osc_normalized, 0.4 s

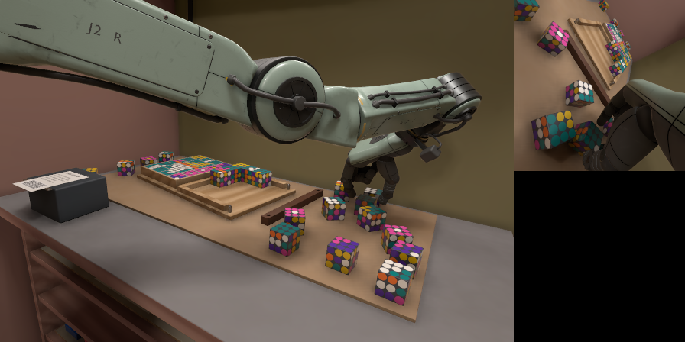R 635 -463 56, 32 -10 -94, 29 96 0, 30, tips 19 22 149, 20 90 150, 8 52 89, -13 49 80. Base. Camera -70 -377 296, 93 23 -28, 25 -97 4

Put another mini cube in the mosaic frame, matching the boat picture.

[0.001, 0.003, -0.063, 0.000, 0.000, 0.000, 0.66, 0.001, 0.037, 0.000, 0.002, -0.036, -0.001, 0.000, 0.000, 0.000, 0.000, 0.000, 0.000, 0.000, 0.000, 0.000]
